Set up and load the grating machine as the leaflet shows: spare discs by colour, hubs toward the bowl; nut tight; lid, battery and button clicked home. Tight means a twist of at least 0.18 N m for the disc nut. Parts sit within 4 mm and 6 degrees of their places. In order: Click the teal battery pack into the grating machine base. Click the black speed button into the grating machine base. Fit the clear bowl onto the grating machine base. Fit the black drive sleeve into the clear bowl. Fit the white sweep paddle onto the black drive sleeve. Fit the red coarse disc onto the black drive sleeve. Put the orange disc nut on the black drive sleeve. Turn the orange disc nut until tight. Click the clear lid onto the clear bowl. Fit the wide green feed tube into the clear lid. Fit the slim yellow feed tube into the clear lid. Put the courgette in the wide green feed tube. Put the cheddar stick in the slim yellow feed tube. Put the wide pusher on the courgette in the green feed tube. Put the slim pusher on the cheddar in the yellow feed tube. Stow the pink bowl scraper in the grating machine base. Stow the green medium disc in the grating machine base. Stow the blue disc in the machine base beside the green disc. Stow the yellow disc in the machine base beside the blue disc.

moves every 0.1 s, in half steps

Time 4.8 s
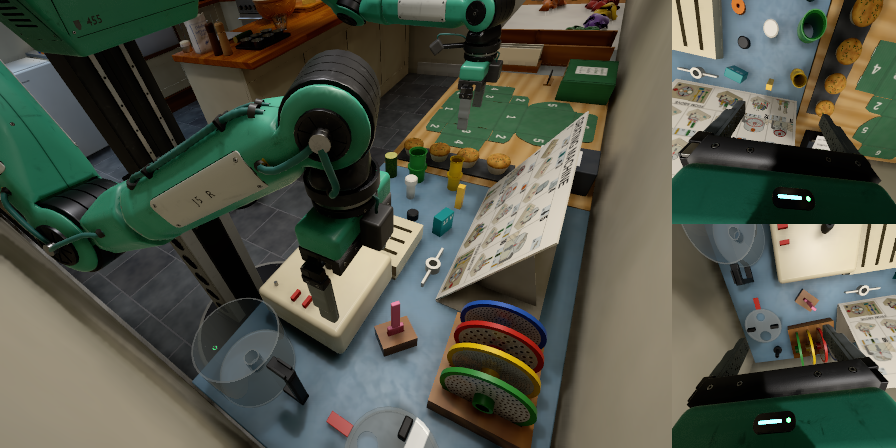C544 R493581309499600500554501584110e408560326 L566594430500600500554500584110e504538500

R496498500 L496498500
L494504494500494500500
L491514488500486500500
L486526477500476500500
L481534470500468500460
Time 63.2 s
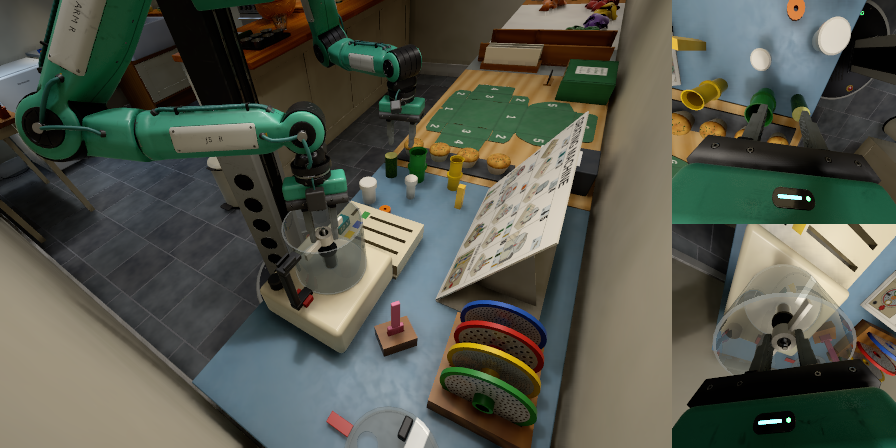C544 R477612357500598479600502510032e385544368 L529622453500600500411500546048e485573535

R498534503
R498530503
R498516503
R498504503500498500514
hold
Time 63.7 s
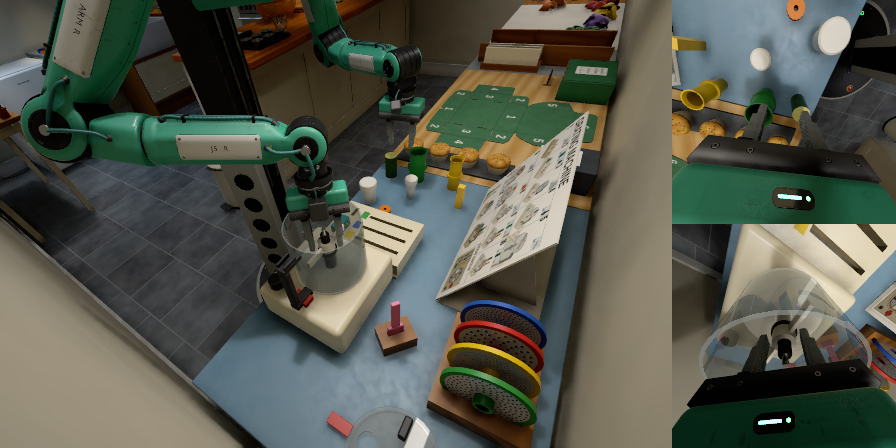C544 R477618357500598479599502510046e386545369 L529622453500600500411500546048e485573535

hold
hold
R499492502 L499498506
R499472502 L503498525e505498522
R498446503 L507500546e503496542
R498422503 L511500570e498494560
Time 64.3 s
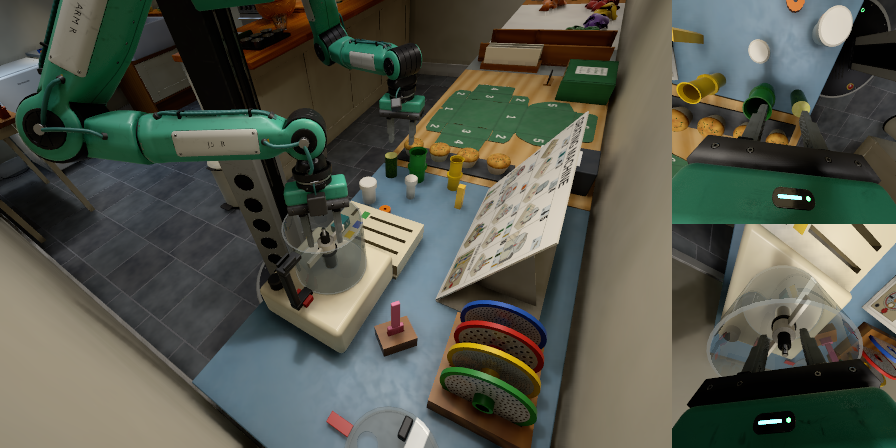C544 R477612357500598479599502510046e385544367 L530622458500600500411500546048e485573539

R498412503 L513500586499500502500
R499426502 L515498589
R499448502 L513498581
R499474502 L509500562
R497490501 L505500541
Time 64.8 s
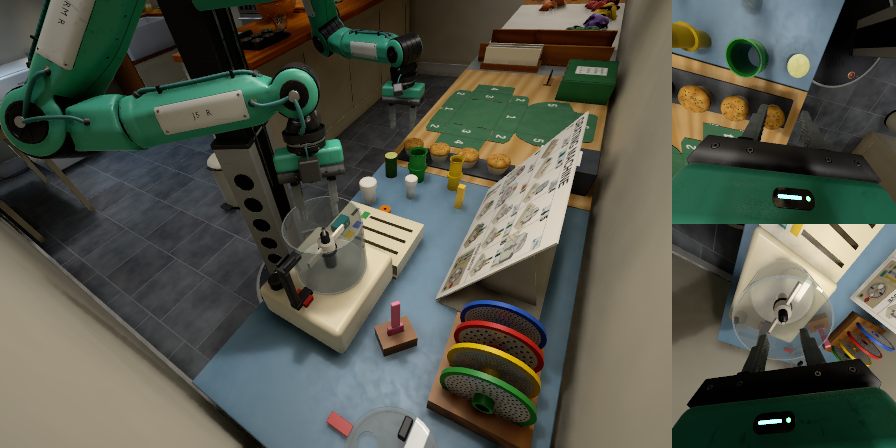C544 R477596358500598479599502510046e385541364 L534622478499600500411500546048e483570556

L504498521
hold
hold
L497500501
hold
hold
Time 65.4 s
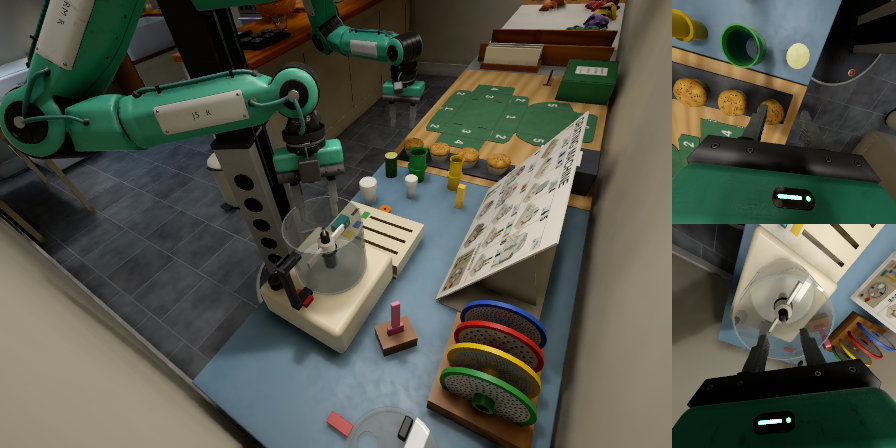C544 R477596357500598479599502510046e385541364 L534622481499600500411499546048e482569558

B500500498
B501498490
B503496478
B504494466
B505493455
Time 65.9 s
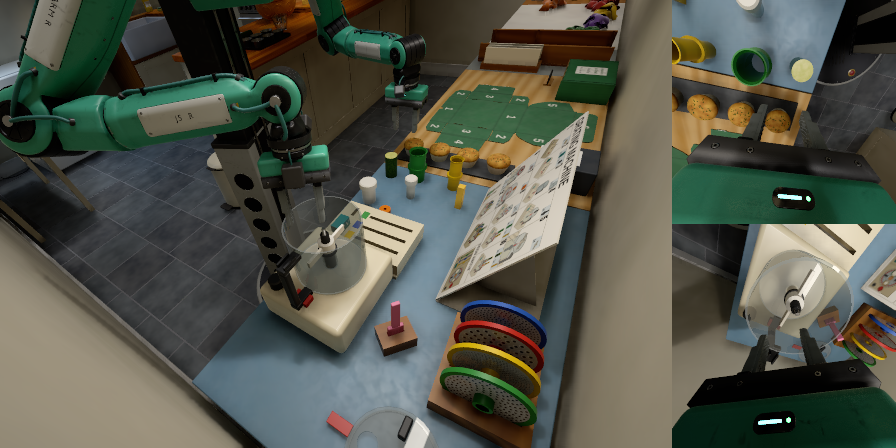C544 R470596353498598479600502503046e379541366 L535622472499600500415500553048e488569554

B506491445
B508490437
B508488430
B508487425
B509487421
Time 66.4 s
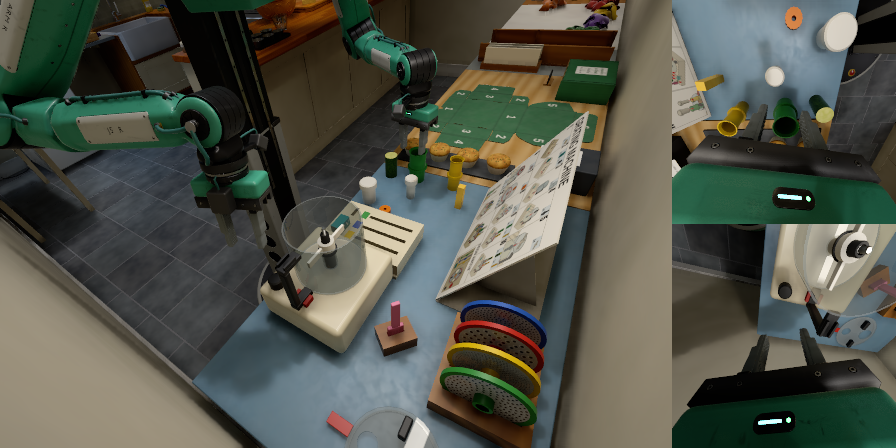C544 R442596343493598480598502478046e359541377 L535622442499600500431499572048e508569534

B509487420
B509486420
B508486423
B508488426
B508489432
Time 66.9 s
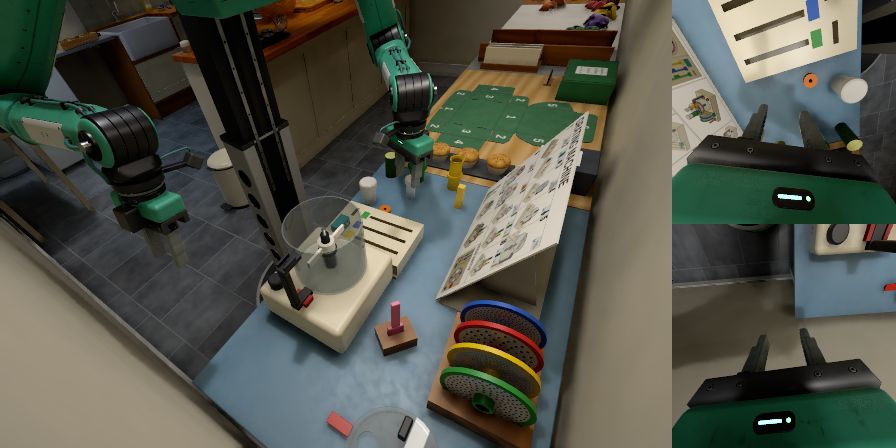C544 R409596339488598483588502452046e338541396 L526622408499600500454499589048e526569504

B507490439
B506491448
B505493458
B504495469
B502497481
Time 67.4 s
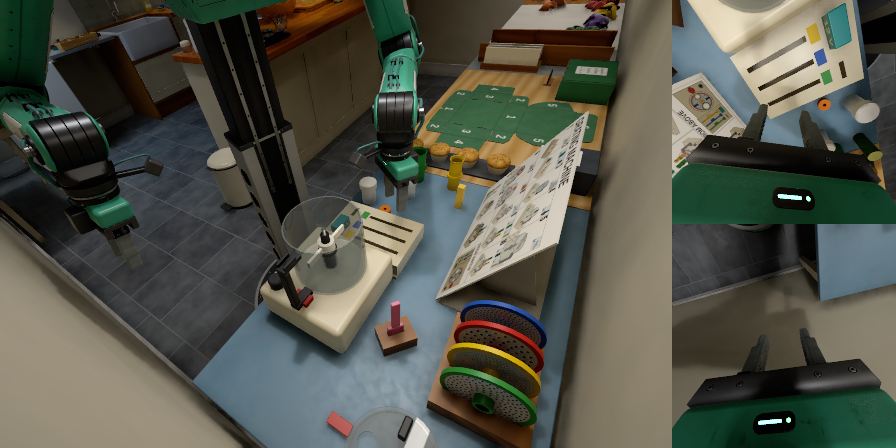C544 R390596342486598485579502438046e328541411 L516622391500600501468499595048e532569483

hold
hold
hold
hold
hold
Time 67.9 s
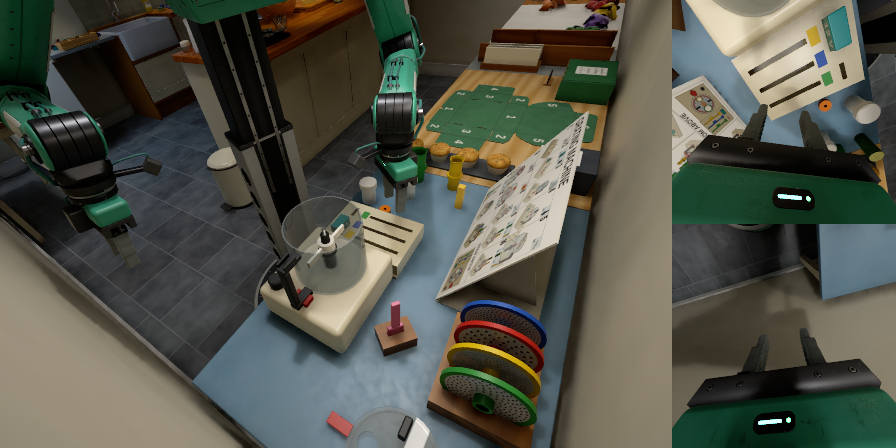C544 R389596342485598485578502438046e328541412 L516622391499600500469499595048e533569482

hold
hold
hold
L509496482501506498500
L517494457500514496500
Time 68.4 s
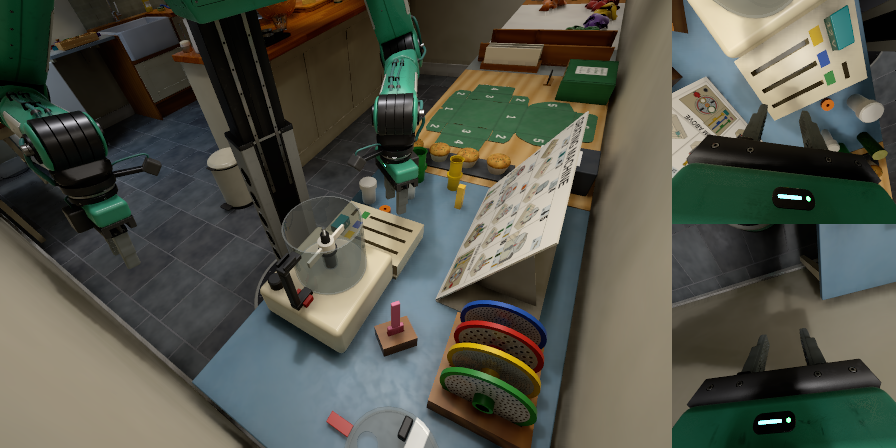C544 R389596342485598485578502438046e328541412 L517621388500600501472499596048e533569480

L526490431500522496500
L533490417501526494476
L536488407500528493500e530486406
L537486405500530493500e530480406
L537486405500530493500e525476407
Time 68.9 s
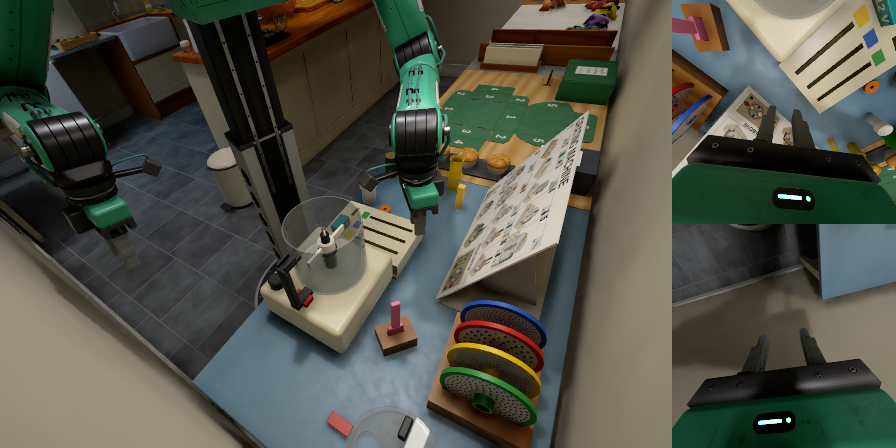C544 R389596342485598485578502438046e328541412 L526619365506600501496499600024e539567458

L537486405500530493500e519472408
L537486405498530492500e517468412
L536486404497530493500e514464412
L536486404497530493500
L538486404497530493500
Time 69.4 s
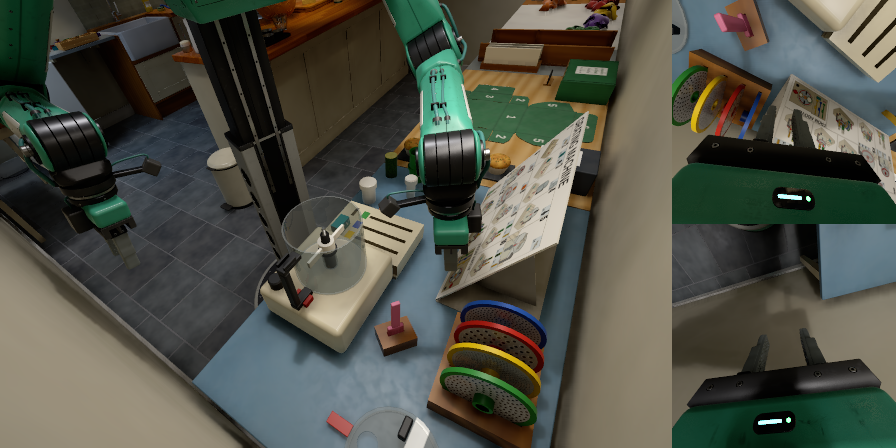C544 R389596342485598485578502438046e328541412 L536616339513599497524499597024e543558434

L538486404497530493500
L537486405495528492500
L533488412495526492500
L531492420496524495500
L523498439496520495500
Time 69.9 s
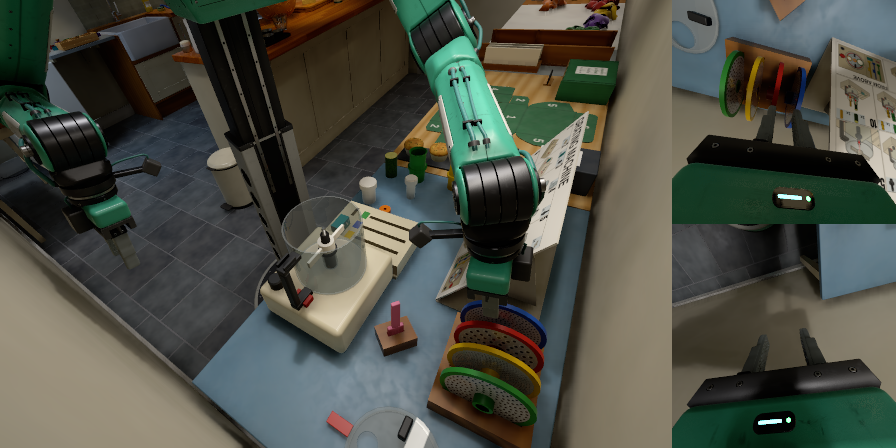C544 R389596342485598485578502438046e328541412 L544614315517598492546500589024e541546413

L515502460498514496500
L506502483
L502498497497502501500
hold
hold
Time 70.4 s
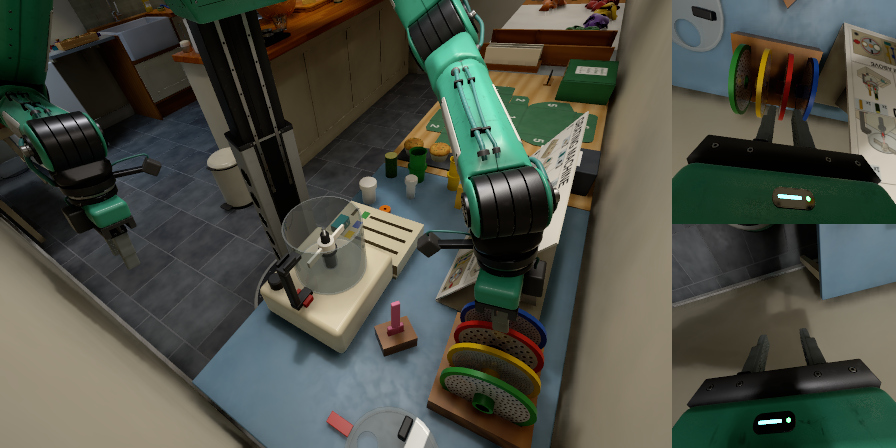C544 R389596342485598485578502438046e328541412 L546615311517598490551500586024e540543408

L500514504
L498532503
L498546503
L501546503
L501538503
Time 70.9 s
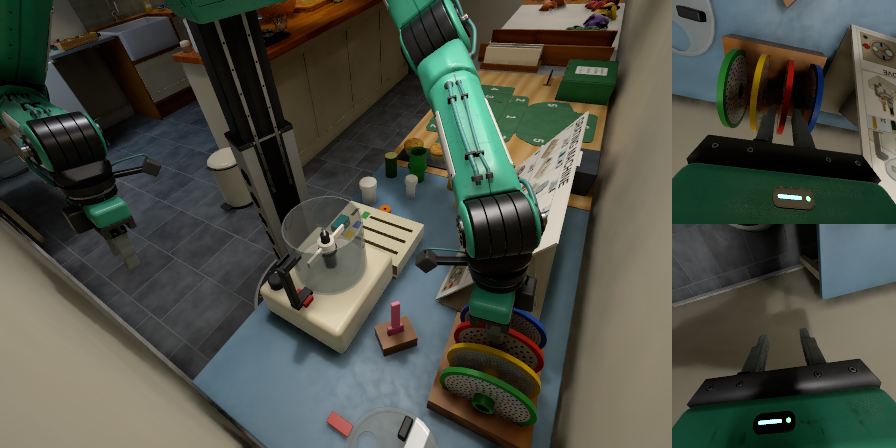C544 R389596342485598485578502438046e328541412 L545625311517598490551500586024e536543406

L501526503
L502512504
hold
hold
L500498504500500500476
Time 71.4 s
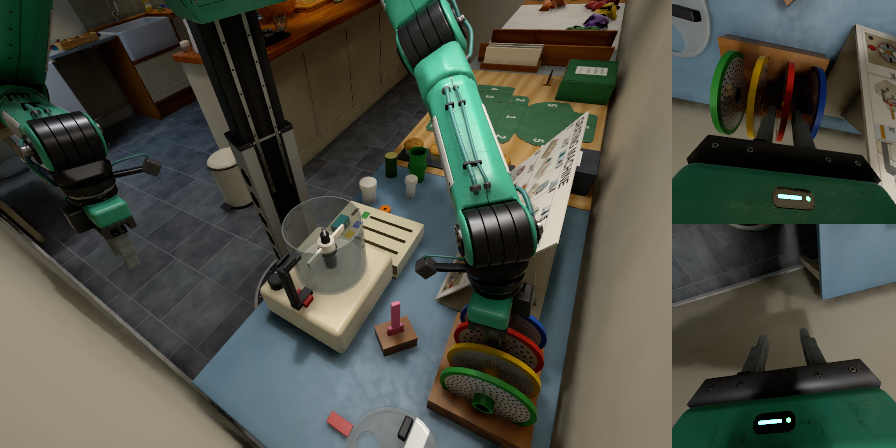C544 R389596342485598485578502438046e328541412 L546627311517598489551500586020e534543405

hold
hold
hold
R505498503 L501494503
R526496507499496497500 L499472502e517496503
R552494511498492492500 L499446502
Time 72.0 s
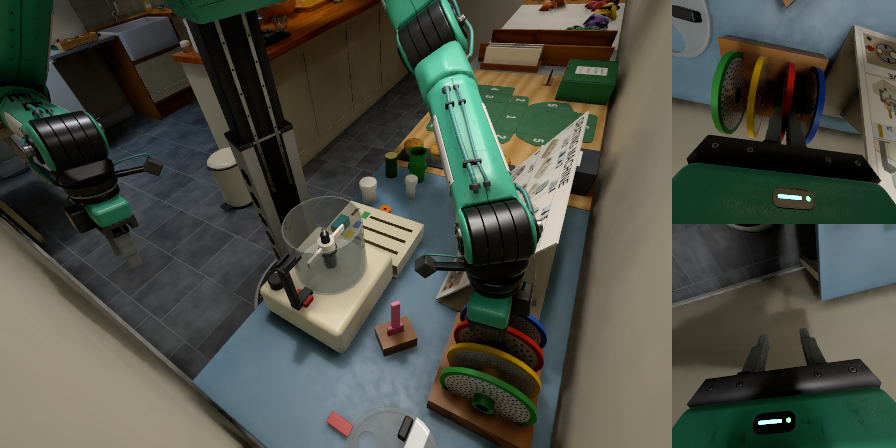C544 R391596342486598485579502439046e328542411 L545626311517598490551500586008e535543406

R579490516498486487500 L500418504
R599488519499484486497 L498404511497502501500
R609488518499482483500 L491404525489506503500
R613488518500480481500e549546467 L484416542482508506500
R612488520500480481500e554544465 L477434561478512510500
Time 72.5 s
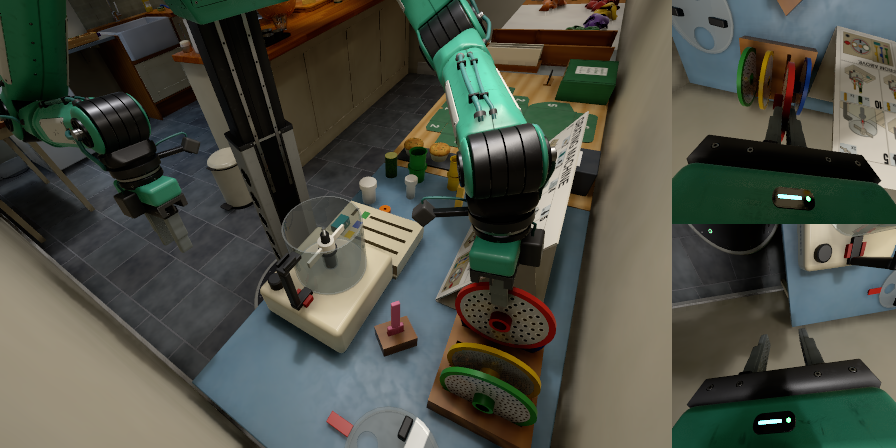C544 R417594346502599483587490451043e339552406 L543603315515597482553507584008e547547418

R613488523502482482500e562546468 L472448572474516512500
R611488522502482482500 L473462578470518514500
R612488520502480482500 L477470580470518514500e540528621
R612488520503480483500 L481480580470518514500e538518622
R612488520503482483500 L485484578471518517500
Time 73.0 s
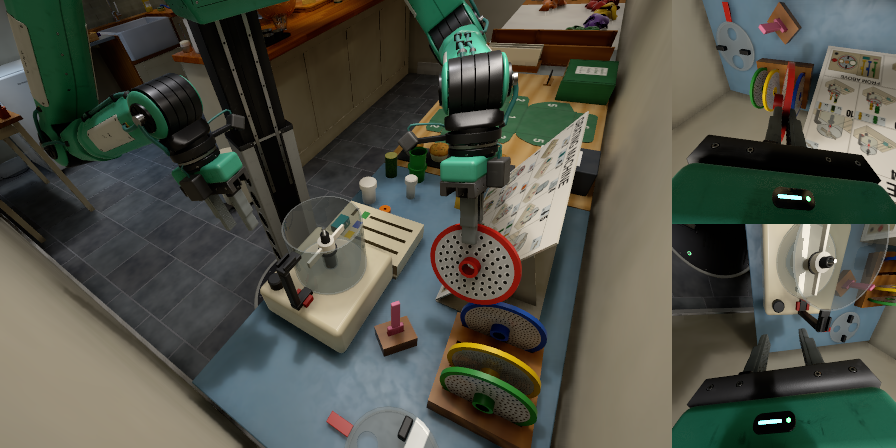C544 R446592351520597487591477467043e356564399 L537593334500590456563534570008e558555449

R611488522504482482500 L488488577472518518500
R611488522504482482500 L491486579472516518500
R611486522506480483500 L495486581472516518500
R611486522506480483500 L499486582473518521500
R610488521506482483500 L504486580473518521500
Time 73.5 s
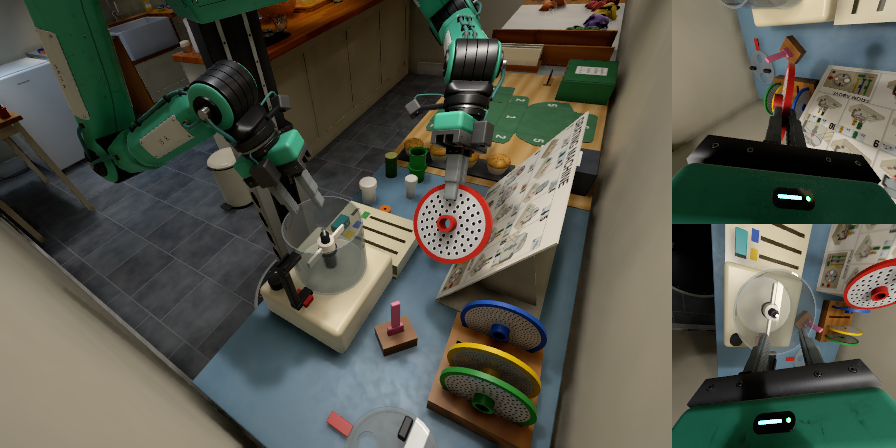C544 R476589356536593496591464481043e378572393 L536590355477574437564560548008e565553481

R608488522508482484500e581514475 L507486580475518522500
R608486522508482484500 L509484576476516520500
R607486521508482484500 L511484570480514518500
R607486521508482484500 L510488553484510514500
R605486520509482485500 L506492536489508510500
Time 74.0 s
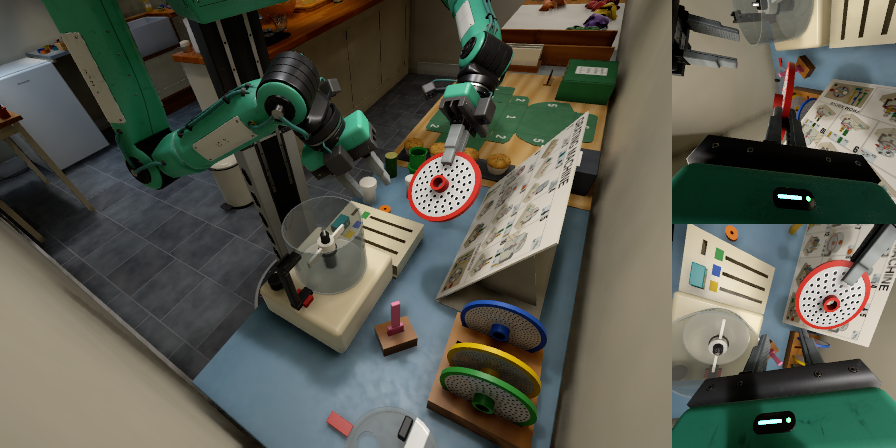C544 R506586362548587509588453493043e400574388 L539587374457555429558578526008e573538504

R599488519509482485500 L501494517494504506500
R588488517508484486500
R567490513506488490500
R545492511504492493500
R519494507
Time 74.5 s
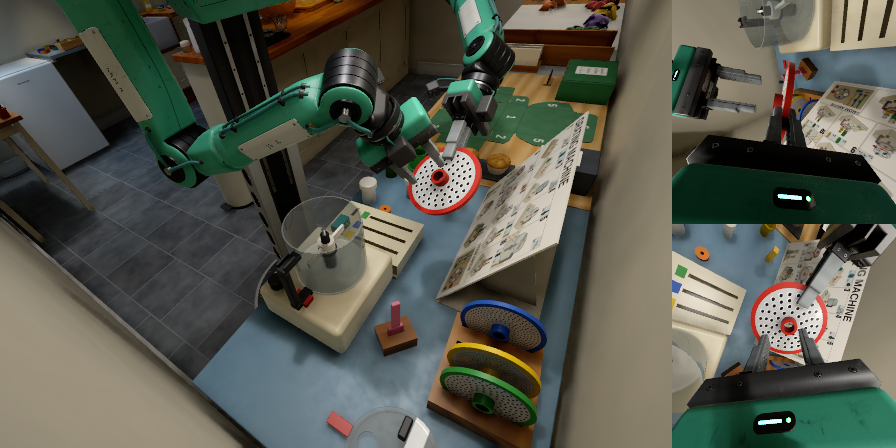C544 R527584366554581522583444500043e417572385 L540586376455553428556580523008e574537506

R503496502501498498500
hold
hold
L497498501
hold
R496500500
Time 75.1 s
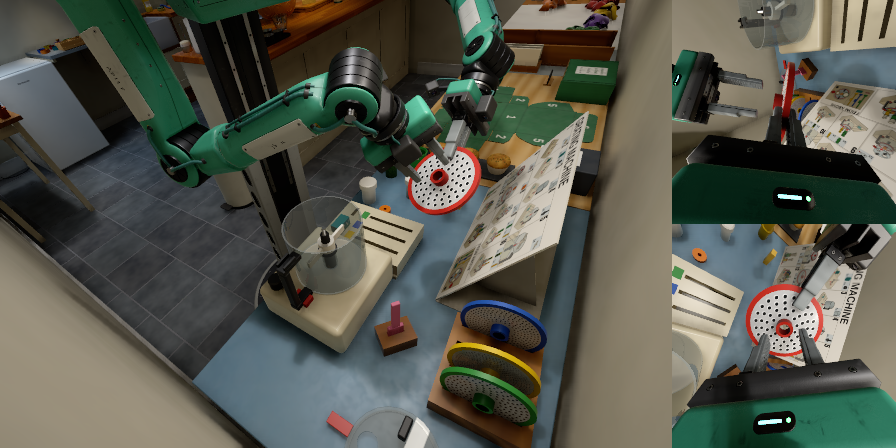C544 R528584366554581523583444501043e417572385 L539586376455553428556580523008e573537506

R492500497 L493498500
hold
hold
hold
hold
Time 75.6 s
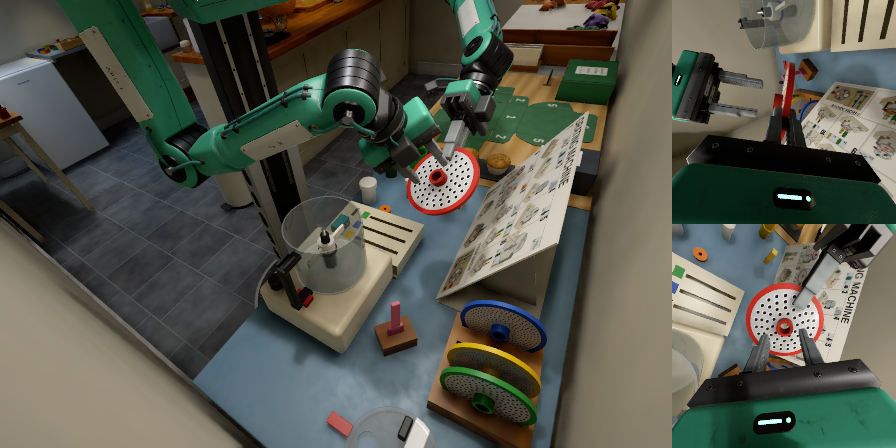C544 R528584365554581523583444501043e417572385 L539586376455553428556580523008e573537506

R507514507
R519532512
R522536514
R518528509501502498500
R509514505
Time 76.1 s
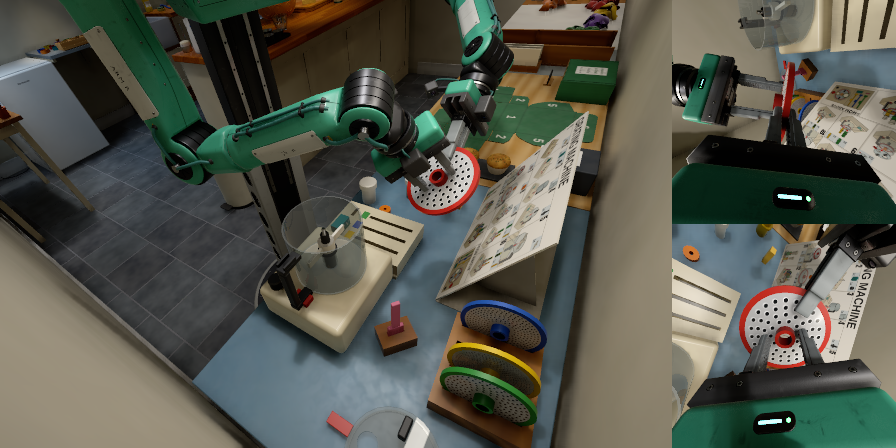C544 R533591368555580523583444500043e419572387 L539586376455553428556580523008e573537506

R499504502
hold
R497498501500500500460
R497498501500500500460
R497498501500500500461
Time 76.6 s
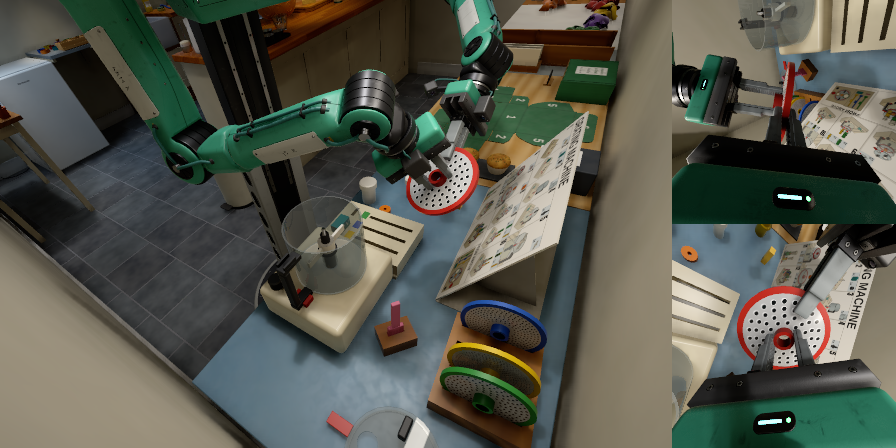C544 R533591368555580523582443500028e419572387 L539586376454553428556580523008e573537506

L500496500500500500500
L498496499500500500522
hold
L496498502
hold
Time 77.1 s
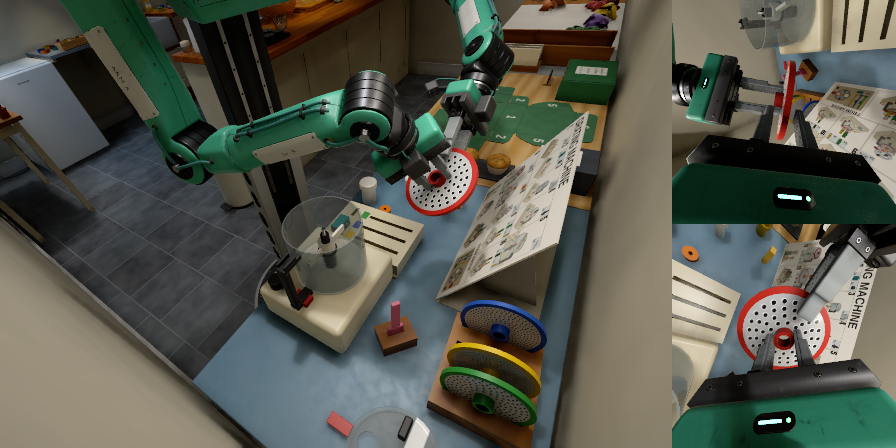C544 R533591368555580523583444500028e419572387 L539586376454553428556580523030e573537505

L498498503
L506488513
L516478527500502500500
L524468541
L527464547e522444540
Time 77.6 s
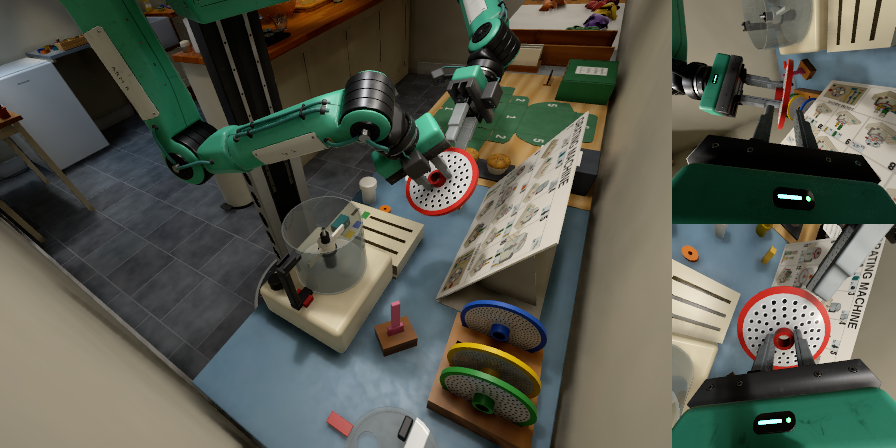C544 R533591368555580523583444500028e419572387 L543581382454553429556580523030e576531510

L524466545
R493498500 L520472536
R476496497497496505500 L509484520
R455492493494492513500
R432488489490486520500
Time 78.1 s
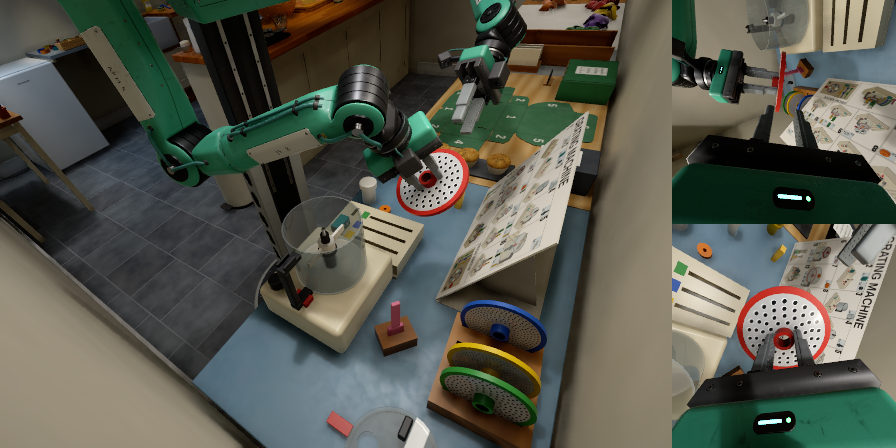C544 R527590367549584522586449505028e417572385 L547577388454553429556580522030e579522517

R416488488487484525500
R407488487486482527500
R403490485485482528500
R403496485485482528500
R403502485485482528500
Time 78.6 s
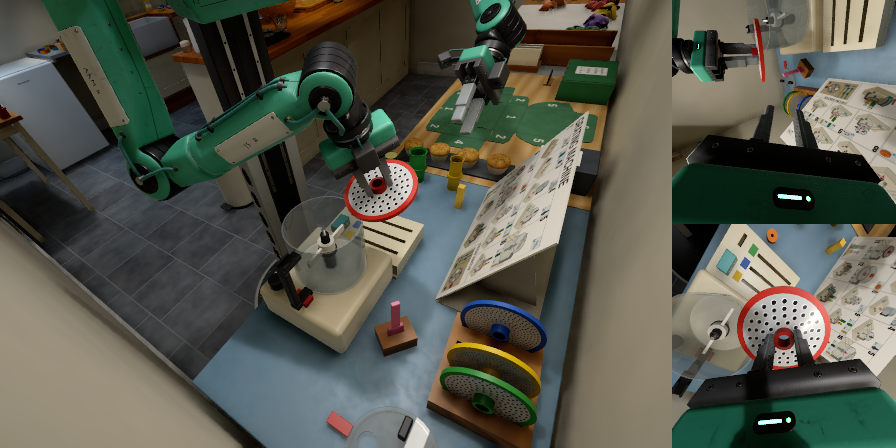C544 R503589363524596516593473524028e407572375 L547577388454552429556580522030e579522517

R403508485483482527500
R403514482481482526500e445488459
R409518484481482523500
R418520485483484520500
R439522488488490516500
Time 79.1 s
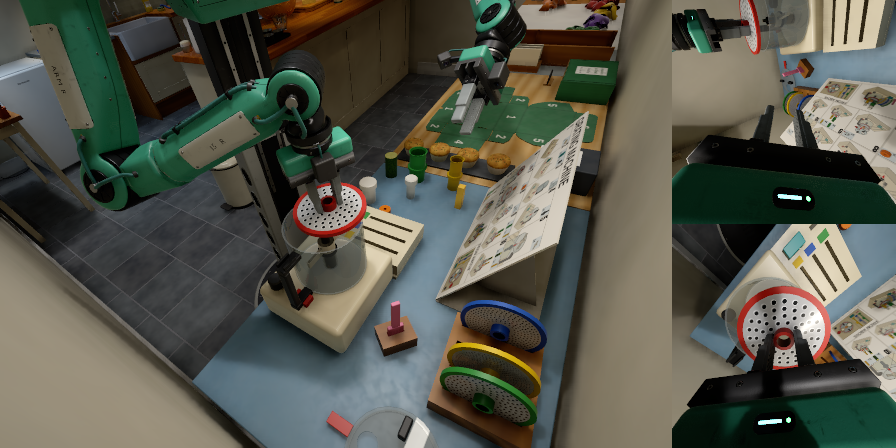C544 R480593359502600502591497541028e393569367 L547577388454553429556580522030e579522517

R459520494491494511500
R479512496
R491504499499498502500
hold
hold
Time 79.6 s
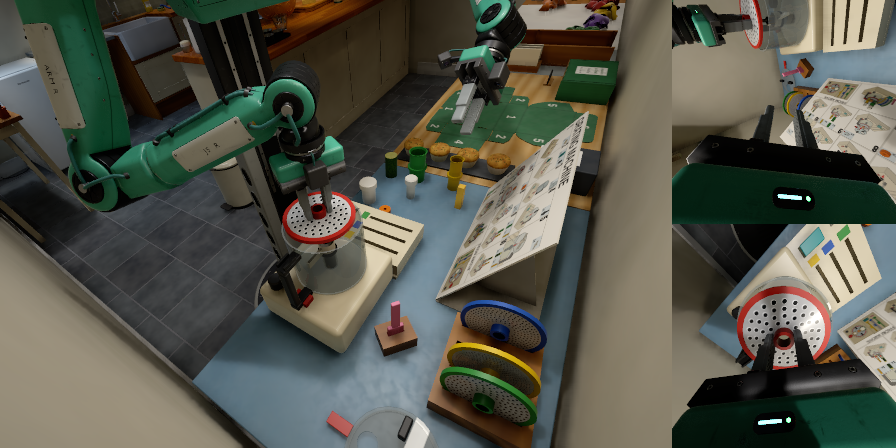C544 R477595358498600499590502543028e389568365 L547577388454553429556580522030e579522517

R499522502501500498500
R500544500
R500550500
R497542501
R497530501
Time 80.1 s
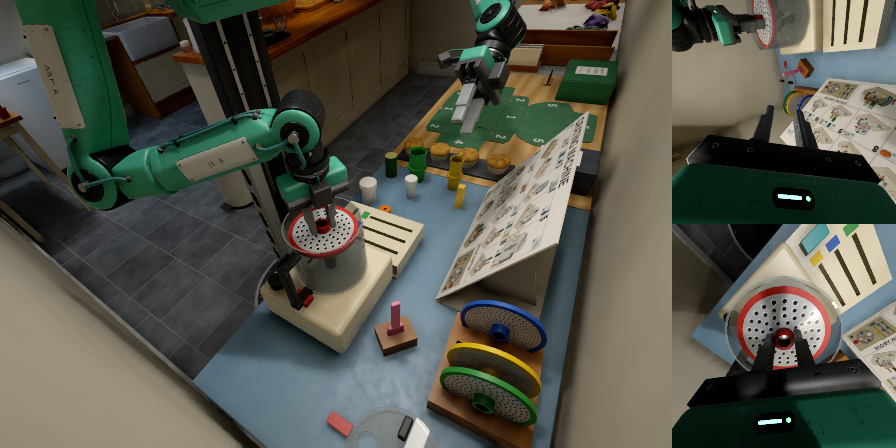C544 R477606358499600500590501543028e387568367 L547577388454553429556580522030e579522517

R497520501
R497516501
R497516501
hold
R497502501
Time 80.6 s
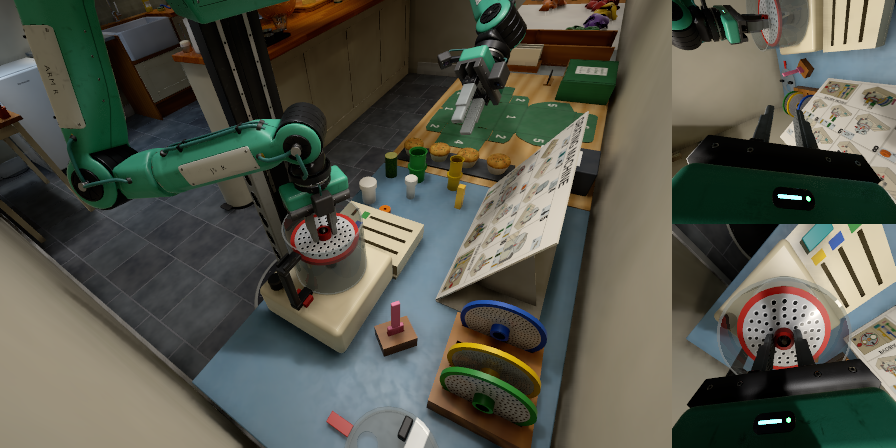C544 R477610358499600500590501543028e386569368 L547577388454553429556580522030e579522517

hold
hold
R497508501
R497514501
R496512502
R499502502500500500516
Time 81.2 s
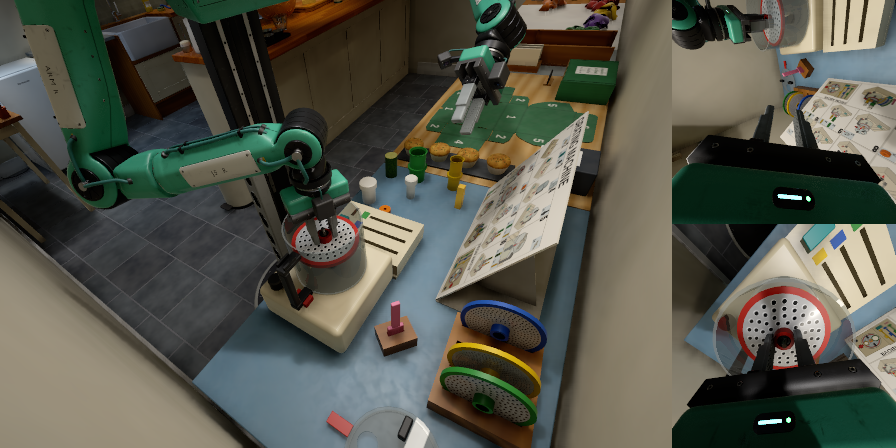C544 R477612358499600500590501543028e386569369 L547577388454553429556580522030e579522517

hold
hold
hold
hold
hold
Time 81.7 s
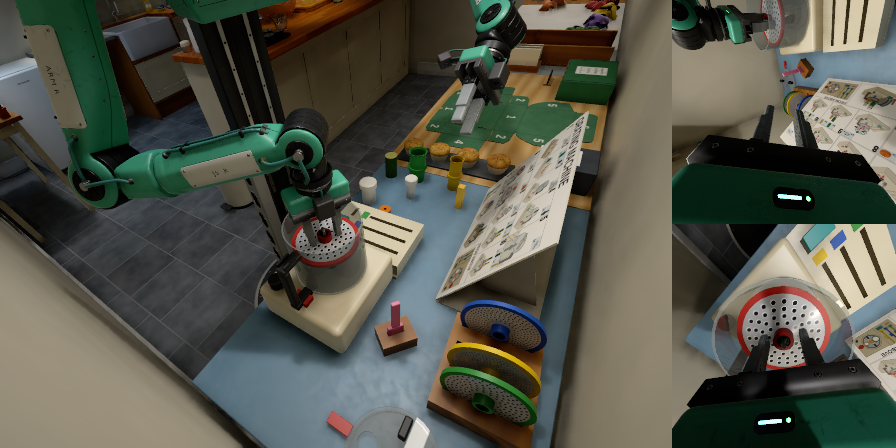C544 R477612358498600500590501543044e386569369 L547577388454553429556580522030e579522517

R497496501 L494500501
R496482500 L485514502505504496500
R496466500 L470530503512508491500
R497452501 L455548505517514487500
R498446499 L445560509522518483516
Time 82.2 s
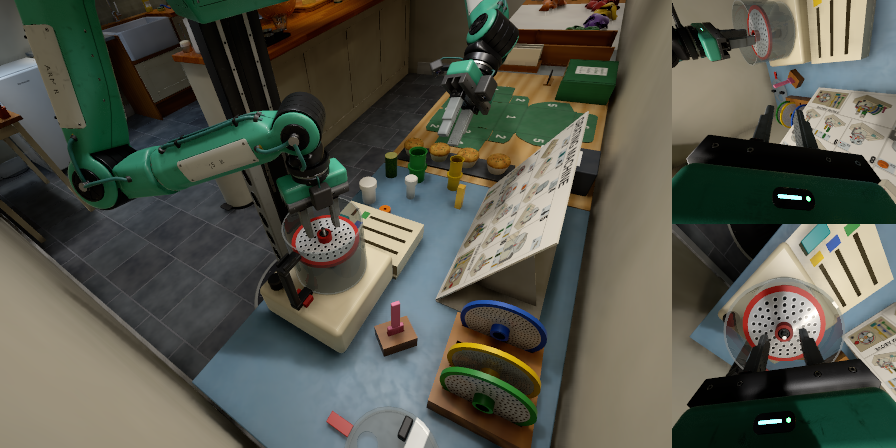C544 R477604358499600500590501543044e387569368 L540585389452562438563574525030e579525513

R498454499 L443564512523520481500
R497468501 L447562514523520479500
R496484502 L450560521523520479500
R497494501 L452558524523520479500
L456558529521520478500
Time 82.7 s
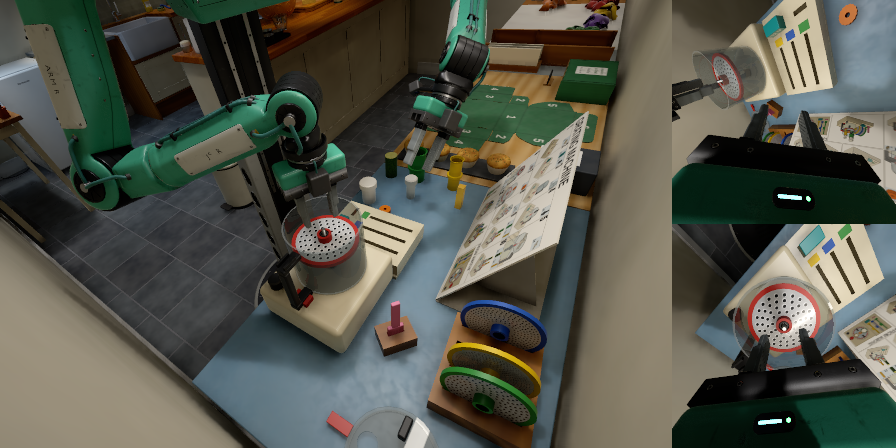C544 R477599358499600500590501543044e389568367 L527602394456581461579555525046e576535503

L458556530520522475500
L463554533520522475500
L465554537517520476500
L469554542517520476500
L471556543516520474500
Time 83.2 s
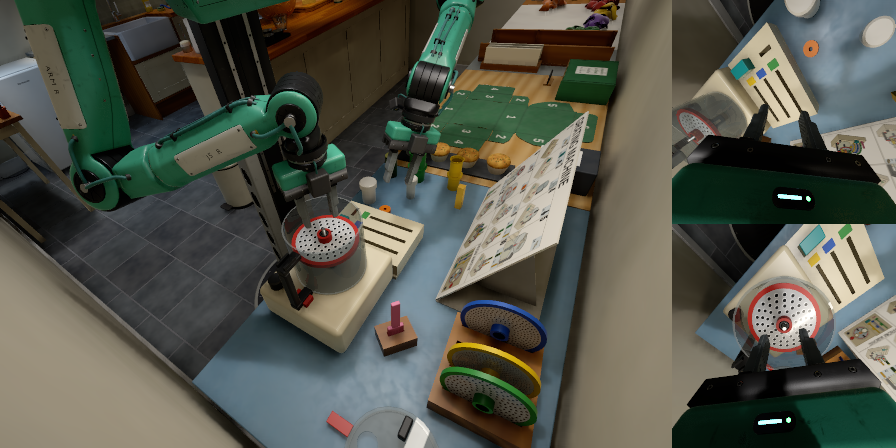C544 R477599358499600500590501543044e389568367 L519617403471594483593532516046e571543496

L476556546515520472500
L478558550515520472500
L481560554514520473500
L484564556511520474500
L488572549509518477500
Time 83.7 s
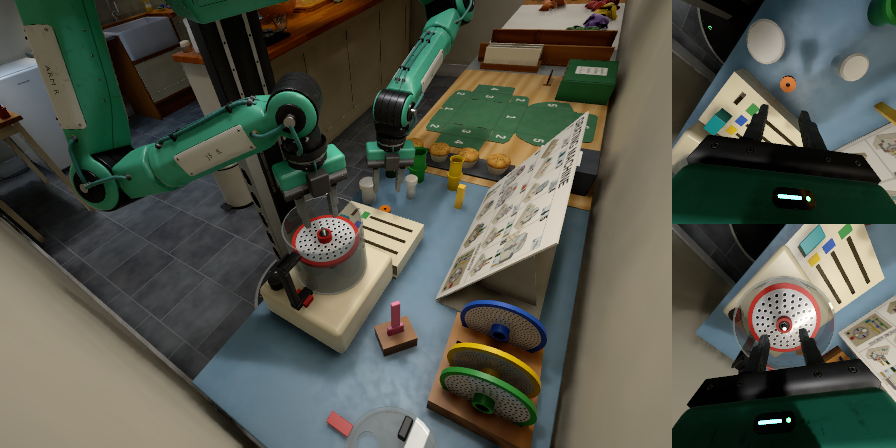C544 R477599358499600500590501543044e389568367 L514633417493600498600507500046e565550494

L491574537507512481500
L495562520505506489500
L497544508
L501522503
hold
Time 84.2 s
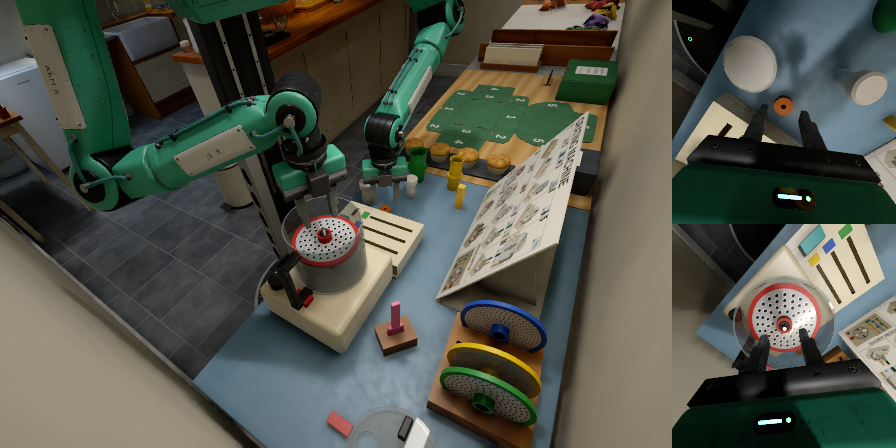C544 R477599358499600500590501543044e389568367 L513646420499600501600501496046e559554492

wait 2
L497498501
L497502501
L496520500498502499500
L497538498e490510486
L496542500e489512484
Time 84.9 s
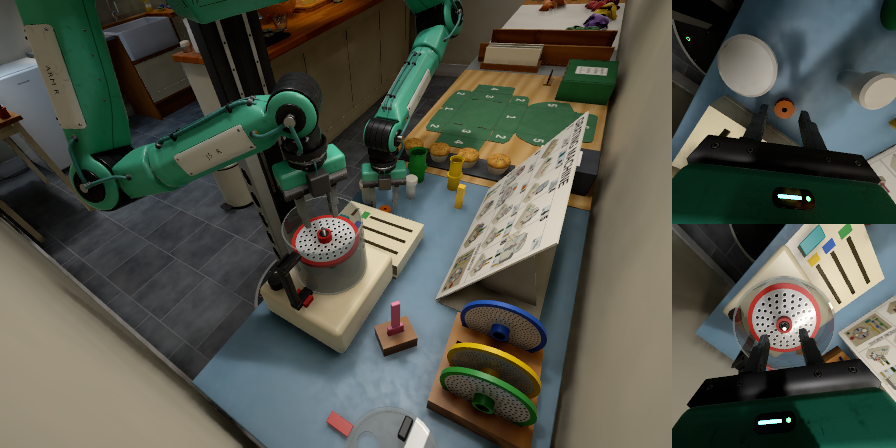C544 R477599358499600500590501543044e389568367 L513650420500600500600500495046e558556491

Re498496492 L500534500
L500520500
hold
hold
L499498502500498500460
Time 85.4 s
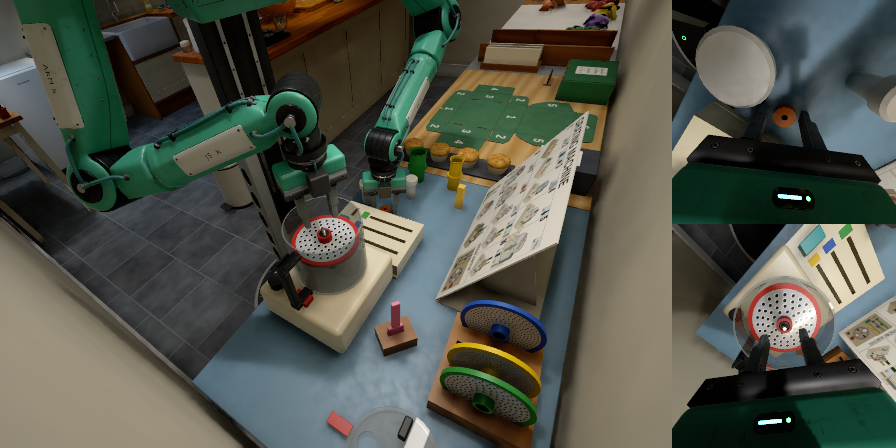C544 R477599358498600500590501543044e389568366 L513655420500600500600500495046e557557490

L499498502500498500460
L499498502500500500460
L497498501501500498490
R499496497 L497494501501500498490
R501490479501506498500 L497474501500500500490
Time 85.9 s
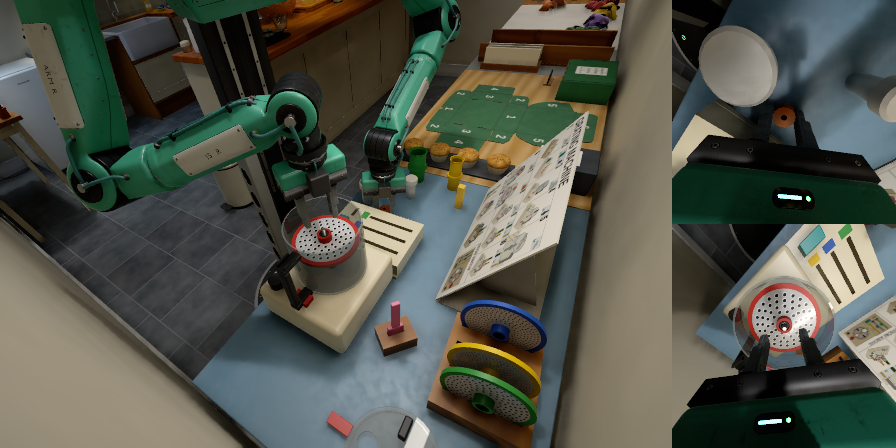C544 R477599357499600500590501543044e389568366 L513655420500600500600500496031e556557490

R503482457501512498500 L500448500
R504480432500518500500 L500422496
R509482414499522502500 L501408487500496500500
R509494402500526500500 L503408464500492500500
R511508399500528500500 L504416444500486500500
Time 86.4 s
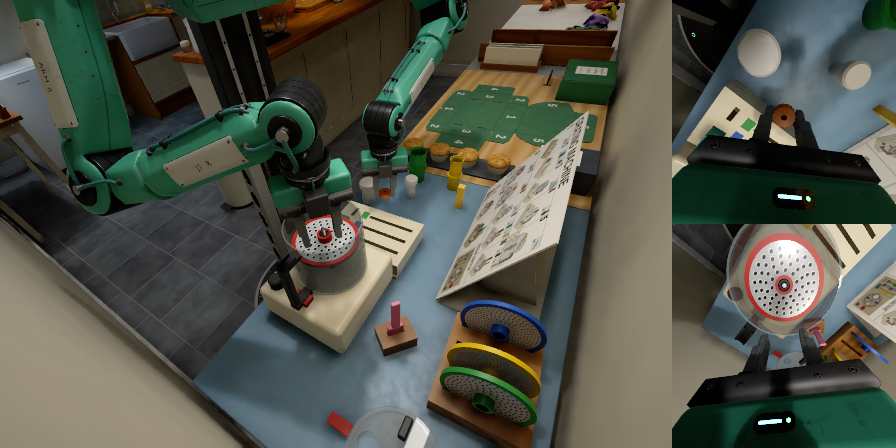C544 R479595339499600501596501527044e393566360 L513635417500600500600500499031e561553491

R509524402498526499500 L503422427500482500500e505508449
R509534405498526499500 L501426418500480500500e499512436
R508540406498524499500 L495426417500478500500
R510542408498524499500 L489426418500476500500
R509544409498524499500 L481428420500476500500
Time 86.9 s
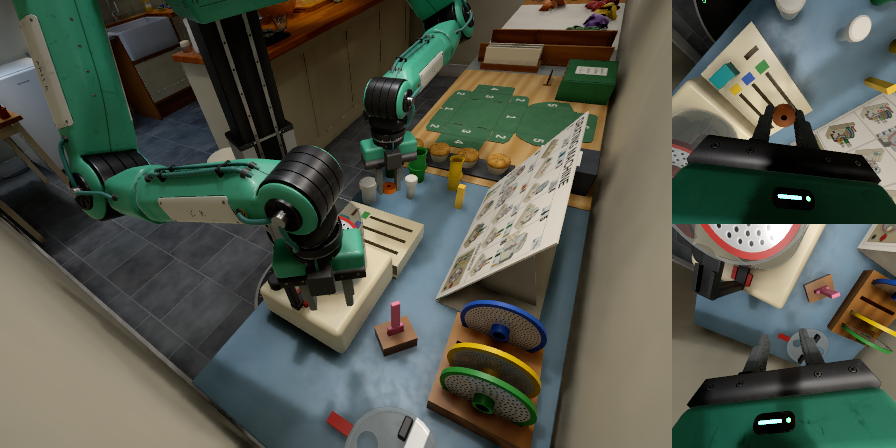C544 R482605313499600501600501503044e400564354 L513616396499600500598501518031e560556476

R509544409498524499500 L474428420500476500500
R508542415499524502500 L466428422501476498500
R507538424499522502500 L456428426501474498500
R505528442498516499500 L444438430500474500500
R504516463497510498500 L435450434498472499500
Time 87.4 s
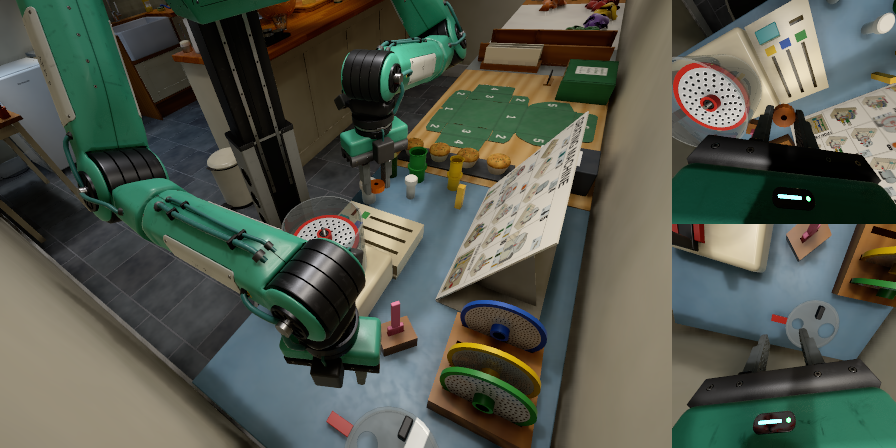C544 R484615292499600502599502483044e410560347 L504598375500600501592500540031e549561454

R503506483 L421468437498472499500e430512419
L412486441498472499500e423510427
R499498502500500500500 L411506450499474502500e421510442
L418520461499476502500e427510458
L439526474500482500500
